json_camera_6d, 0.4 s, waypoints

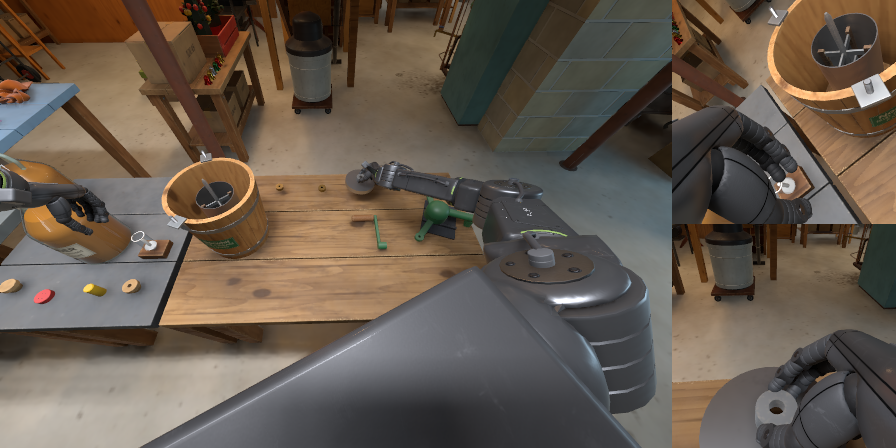R 95 -176 840, -57 23 79, 40 -76 51, 24, tips 12 21 104, 21 57 105, 5 58 105, -8 36 47, -18 35 43. L -491 -1 455, 3 73 68, 1 68 -73, 23, tips 13 -21 105, 18 -56 106, 4 -57 106, -11 -57 103, -23 -59 92. Base. Camera 691, 0 -56 -83
{"right": {"position": [0.095, -0.176, 0.840], "rotation": [-0.720, -0.607, -0.336, 0.401, -0.759, 0.513], "gripper": 0.024, "thumb": [0.012, 0.021, 0.104], "index": [0.021, 0.057, 0.105], "middle": [0.005, 0.058, 0.105], "ring": [-0.008, 0.036, 0.047], "little": [-0.018, 0.035, 0.043]}, "left": {"position": [-0.491, -0.001, 0.455], "rotation": [1.000, -0.025, -0.012, 0.008, 0.680, -0.733], "gripper": 0.023, "thumb": [0.013, -0.021, 0.105], "index": [0.018, -0.056, 0.106], "middle": [0.004, -0.057, 0.106], "ring": [-0.011, -0.057, 0.103], "little": [-0.023, -0.059, 0.092]}, "base": [0.000, 0.000, 0.000]}

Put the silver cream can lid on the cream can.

{"right": {"position": [-0.008, -0.200, 0.724], "rotation": [-0.742, -0.562, -0.365, 0.338, -0.784, 0.521], "gripper": 0.009, "thumb": [0.015, 0.043, 0.097], "index": [0.019, 0.045, 0.102], "middle": [0.005, 0.047, 0.101], "ring": [-0.008, 0.035, 0.047], "little": [-0.018, 0.034, 0.044]}, "left": {"position": [-0.492, 0.000, 0.454], "rotation": [1.000, -0.025, -0.012, 0.008, 0.681, -0.732], "gripper": 0.023, "thumb": [0.013, -0.022, 0.105], "index": [0.018, -0.056, 0.106], "middle": [0.003, -0.057, 0.106], "ring": [-0.011, -0.058, 0.103], "little": [-0.024, -0.058, 0.092]}, "base": [0.000, 0.000, 0.000]}
